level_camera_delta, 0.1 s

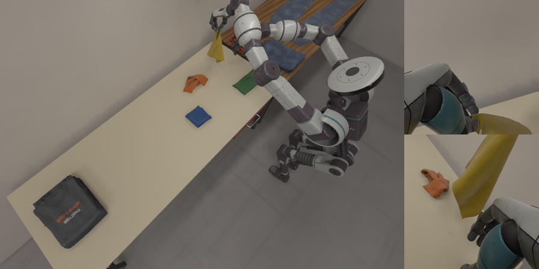R 335 1238 1330, -14 99 0, -99 -14 5, 45, tips 21 26 153, 30 91 154, 6 91 154. L 131 961 1267, -4 100 1, 89 4 -46, 0, tips 20 -50 151, 29 -71 154, 6 -70 153. Base. Camera 2178, 2 90 43, 100 -2 0

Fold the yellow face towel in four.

R500500500t500500500i500500500m500500500 L500500500500500500499t502494498i500505498m500501500 B500500500
